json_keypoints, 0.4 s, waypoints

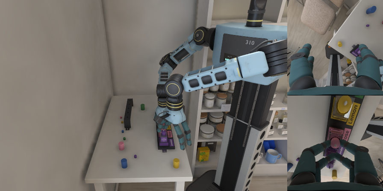R 366 -232 89, -1 0 -100, -91 41 1, 14, tips 18 -14 129, 19 16 131, -19 4 125, -19 -5 126. L 520 0 242, 0 0 -100, 0 -100 0, 112, tips 19 66 131, 19 -66 131, -19 -66 131, -19 66 131. Base. Camera 958 430 741, -51 -73 -46, -81 59 -4
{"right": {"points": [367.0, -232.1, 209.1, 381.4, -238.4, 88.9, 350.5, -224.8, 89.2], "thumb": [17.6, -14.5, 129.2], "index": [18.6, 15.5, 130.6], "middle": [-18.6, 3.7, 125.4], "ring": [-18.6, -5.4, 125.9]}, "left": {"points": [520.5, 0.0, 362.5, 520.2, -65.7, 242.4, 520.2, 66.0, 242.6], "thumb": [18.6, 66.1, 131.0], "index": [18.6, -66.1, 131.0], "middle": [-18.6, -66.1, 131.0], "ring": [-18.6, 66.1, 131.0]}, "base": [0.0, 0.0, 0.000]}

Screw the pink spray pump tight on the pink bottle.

{"right": {"points": [376.5, -241.7, 208.7, 379.5, -250.8, 88.7, 371.9, -231.8, 88.8], "thumb": [18.4, 2.0, 121.7], "index": [18.6, -11.5, 114.6], "middle": [-18.6, -14.3, 113.4], "ring": [-18.6, 13.1, 113.8]}, "left": {"points": [520.1, 0.0, 362.5, 519.9, -65.8, 242.4, 519.9, 65.9, 242.5]}, "base": [0.3, 0.2, 0.000]}
